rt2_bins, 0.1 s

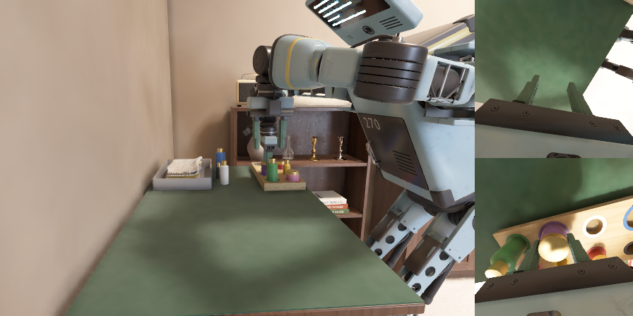R 431 -223 65, 0 0 -100, -1 -100 0, 51. L 498 153 212, 0 -1 -100, -99 -10 0, 55. Base. Camera 643 915 338, -8 -98 -21, -100 8 0

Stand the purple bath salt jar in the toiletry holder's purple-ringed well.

0 128 128 126 128 128 128 142 128 128 128 128 128 128 127 128 128 128
